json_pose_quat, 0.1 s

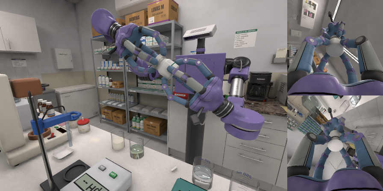R 724 -50 456, -8 81 -58, -100 -9 1, 46, tips 0 -31 178, 33 0 179, 0 34 178, -33 1 179. L 717 7 415, 8 -81 58, 94 25 23, 52, tips 0 36 178, 36 0 178, 0 -36 178, -35 0 178. Camera 1162 152 446, -84 -50 -24, -50 86 -3
{"right": {"position": [0.724, -0.050, 0.456], "rotation": [0.305, -0.653, 0.602, 0.343], "gripper": 0.046, "thumb": [0.000, -0.031, 0.178], "index": [0.033, 0.000, 0.179], "middle": [0.000, 0.034, 0.178], "ring": [-0.033, 0.001, 0.179]}, "left": {"position": [0.717, 0.007, 0.415], "rotation": [0.735, 0.355, 0.294, -0.497], "gripper": 0.052, "thumb": [0.000, 0.036, 0.178], "index": [0.036, 0.000, 0.178], "middle": [0.000, -0.036, 0.178], "ring": [-0.035, 0.000, 0.178]}}

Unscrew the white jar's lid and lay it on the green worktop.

{"right": {"position": [0.725, -0.051, 0.457], "rotation": [0.369, -0.764, 0.453, 0.273], "gripper": 0.031, "thumb": [0.000, -0.009, 0.167], "index": [0.000, 0.000, 0.160], "middle": [0.002, 0.002, 0.160], "ring": [0.000, 0.000, 0.160]}, "left": {"position": [0.717, 0.007, 0.414], "rotation": [0.735, 0.354, 0.296, -0.497], "gripper": 0.037, "thumb": [0.000, 0.013, 0.167], "index": [0.004, 0.000, 0.161], "middle": [0.000, -0.004, 0.162], "ring": [-0.005, 0.000, 0.162]}}
